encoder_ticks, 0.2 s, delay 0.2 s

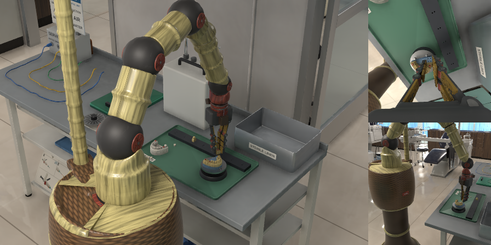R joints -30 34 36 81 0 30 122, 545 299 106, -1 -1 -100, 100 -4 -1, 17. Torso joints 418. Base. Camera -417 -1181 1355, 41 74 -54, 88 -48 0
1705,2432,2454,2966,2047,2390,3442,17,418,0,0,2048

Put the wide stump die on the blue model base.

1705,2441,2456,2961,2046,2384,3451,11,418,0,0,2048
